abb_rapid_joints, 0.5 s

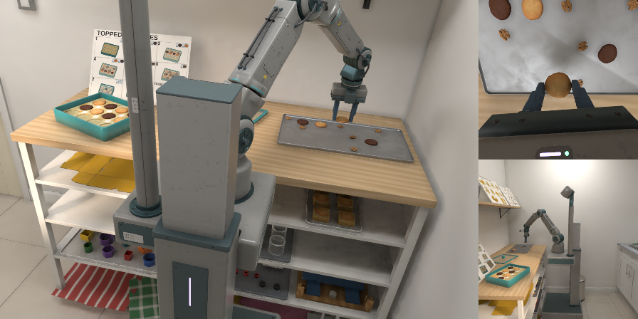R joints 29 35 -8 92 11 49 -49, 539 -310 113, 11 1 -99, 12 -99 1, 47. Torso joints 533. Base. Camera -745 -189 630, 85 16 -50, 22 -97 6
MoveAbsJ [28.7,35.0,-8.2,92.0,11.5,48.9,-49.4], vmax, fine, tool0;
g_MoveTo 47.5;
Set_torso [532.5];
Set_base [0.0,0.0,0.0];

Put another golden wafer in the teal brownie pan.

MoveAbsJ [15.8,23.4,-5.8,112.0,9.4,39.1,-39.7], vmax, fine, tool0;
g_MoveTo 42.6;
